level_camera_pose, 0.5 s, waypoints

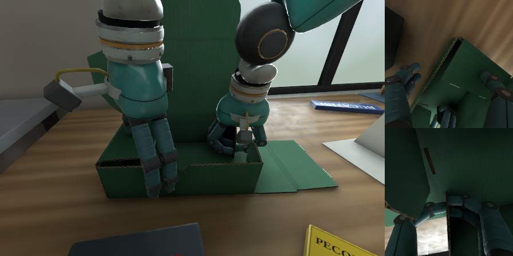R 86 235 316, -2 97 25, -99 -5 11, 0, tips 0 -11 128, 12 5 129, -12 4 129. L -74 167 216, -10 98 15, -53 -18 83, 116, tips 0 70 144, 12 -63 147, -12 -63 147. Base. Head -7 29. Camera 246, 0 49 87, 100 0 0
R522559329498597525401495511000t500500500i500500500m500500500 L482542304490598515447482583116t500500500i500500500m500500500 B500500500 E500500

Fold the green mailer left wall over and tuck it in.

R522560329498597524401495511000t500507497i500493496m500495498 L470543303503598519518481596080t500483501i500522496m500520498
